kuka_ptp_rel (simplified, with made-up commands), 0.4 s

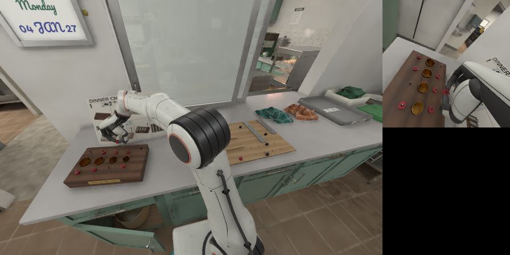R joints -30 21 85 16 53 -65, 590 425 1054, 0 2 -100, 42 91 2, 5, tips 24 46 154, 26 82 156, 9 62 93, -14 59 83, -30 58 75. Torso joints 486. Base. Camera 25 139 1563, 75 -17 -64, -21 -98 0

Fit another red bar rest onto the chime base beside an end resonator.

PTP_REL {A1 -6.37, A2 11.63, A3 -15.41, A4 -5.86, A5 0.71, A6 9.66}
GRIP(1.5)
